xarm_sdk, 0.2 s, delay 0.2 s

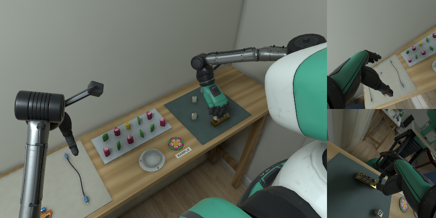R 446 -230 63, -1 -1 -100, -100 6 1, 4, tips 15 32 124, 16 58 126, 7 45 63, -10 42 56, -22 41 51. L 482 290 288, 0 0 -100, -100 0 0, 96, tips 15 12 123, 21 -106 124, 4 -106 125, -13 -107 122, -28 -104 102. Base. Camera 20 293 763, 59 -38 -71, -57 -82 -4
right.set_servo_cartesian([446.3, -230.1, 62.6, 179.3, -0.5, -93.4])
right.set_gripper_position(36)
right.move_thumb(14.6, 32.4, 124.1)
right.move_index(15.7, 58.1, 125.8)
right.move_middle(6.7, 44.9, 63.0)
right.move_ring(-10.4, 42.0, 56.1)
right.move_little(-21.6, 41.1, 51.1)
left.set_servo_cartesian([482.3, 290.4, 288.4, 180.0, 0.0, -90.0])
left.set_gripper_position(850)
left.move_thumb(15.1, 12.0, 123.1)
left.move_index(21.1, -105.7, 124.2)
left.move_middle(4.0, -106.2, 125.3)
left.move_ring(-12.5, -106.9, 121.5)
left.move_little(-28.1, -104.4, 102.2)
base.move(0.0, 0.0, 0.0)

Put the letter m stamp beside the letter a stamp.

right.set_servo_cartesian([446.4, -230.7, 51.0, 179.3, -0.5, -93.4])
right.set_gripper_position(0)
right.move_thumb(15.7, 45.8, 120.3)
right.move_index(17.8, 44.9, 121.3)
right.move_middle(6.7, 44.9, 62.9)
right.move_ring(-10.6, 42.3, 55.7)
right.move_little(-21.2, 41.1, 51.2)
left.set_servo_cartesian([482.0, 290.1, 288.6, 180.0, 0.0, -90.0])
